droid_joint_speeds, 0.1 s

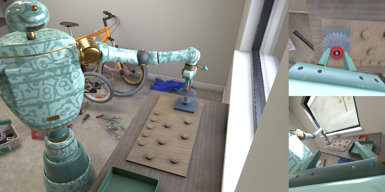R joints 22 48 -13 114 -73 73 -70, 401 -153 352, 7 99 -7, 98 -9 -19, 110. L joints -12 67 53 45 92 -121 -164, 156 796 165, 2 -2 -100, 57 -82 3, 40. Torso joints 437. Base. Camera 1153 25 919, -75 35 -56, 43 90 0

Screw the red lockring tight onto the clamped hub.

[0.00, 0.00, 0.00, 0.00, 0.00, 0.00, 0.00, 0.00, 0.03, 0.02, 0.00, -0.06, 0.02, 0.01, -0.09, 0.74, 0.000, 0.000, 0.000, 0.00]
